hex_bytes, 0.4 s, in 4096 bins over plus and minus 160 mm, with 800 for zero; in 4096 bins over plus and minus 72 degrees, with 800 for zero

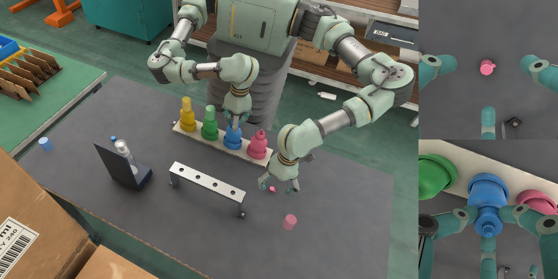R 103 722 646, 0 100 0, 80 0 -60, 27, tips 0 -21 147, 18 11 147, -18 11 147. L 239 801 447, 0 100 1, 73 1 -69, 77, tips 0 47 147, 40 -23 147, -40 -23 147. Base. Camera 861, 1 79 62, 100 -1 0

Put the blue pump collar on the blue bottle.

7FD8017F67FD7FA3E7B7D8007867F987482F7FE78184980E800800800800800800755800800800800800800800800800800800800
